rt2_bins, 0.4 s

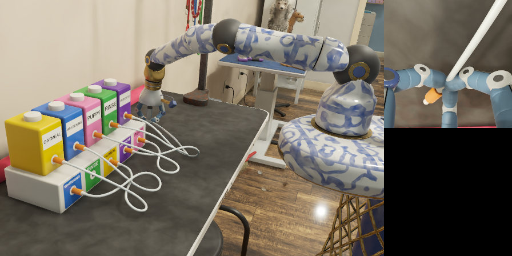R 608 -354 35, 9 -10 -99, 87 49 3, 0, tips 0 -11 131, 2 2 131, -7 7 130. Base. Camera 529 910 582, -6 -91 -40, -100 4 7

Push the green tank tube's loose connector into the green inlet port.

0 128 128 133 128 128 129 242 128 128 128 128 128 128 128 128 128 128 128 128
